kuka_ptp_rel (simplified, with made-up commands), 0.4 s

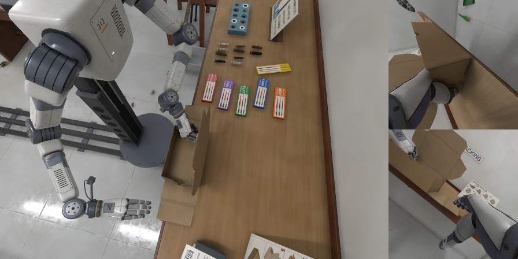R joints -38 12 50 94 111 -59 -93, 256 -491 824, 54 13 -83, 82 17 55, 96, tips 15 -12 123, 21 106 124, 4 106 125, -13 107 122, -27 102 103. L joints 42 8 -97 95 -10 -60 0, 440 -133 827, 78 15 -60, -4 98 19, 0, tips 16 -43 122, 21 -56 125, 4 -55 124, -12 -52 121, -27 -54 109. Torso joints 783. Base. Camera 518 -500 1676, -11 41 -90, 98 20 -3

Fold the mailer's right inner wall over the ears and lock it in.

R: PTP_REL {A1 1.83, A2 0.34, A3 0.86, A4 -4.96, A5 2.02, A6 -2.58, A7 -4.28}
